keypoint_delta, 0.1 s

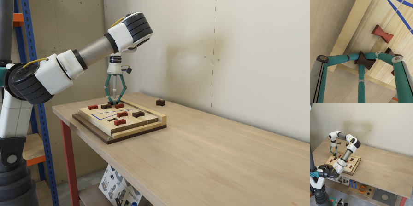R -216 307 1184, -7 100 -6, -80 -9 -59, 17, tips 0 -14 199, 13 8 199, -14 8 199. Base. Camera 1215, -1 26 97, 100 2 0

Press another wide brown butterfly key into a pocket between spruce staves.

R500500500489499493512502509t500499500i500500501m500499500 B500500500
